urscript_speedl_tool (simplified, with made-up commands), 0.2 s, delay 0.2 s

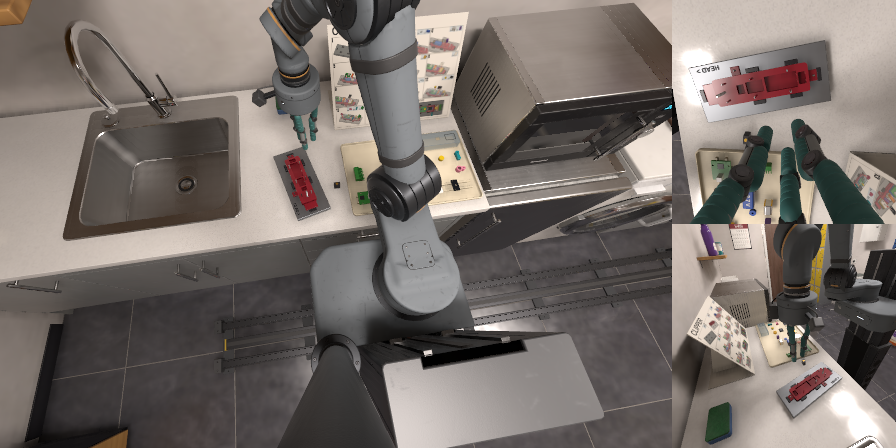R -84 605 490, 1 100 0, -81 1 58, 26. Base. Camera 767, 0 93 36, 100 0 0

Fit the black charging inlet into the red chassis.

speedl(in_tool([0.017, -0.093, 0.002, 0.02, 0.02, -1.23]), a=5)
rq_move(203)
set_base([0.000, 0.000, 0.00])
